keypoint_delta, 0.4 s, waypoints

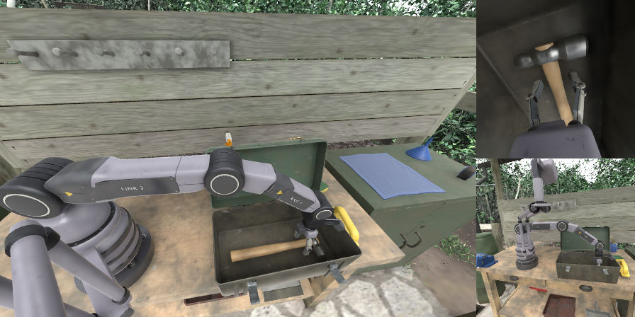R 219 558 273, 1 100 -1, 17 -1 -98, 48. Camera 582, 0 59 81, 100 0 0

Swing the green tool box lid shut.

R502443507499499503499500503
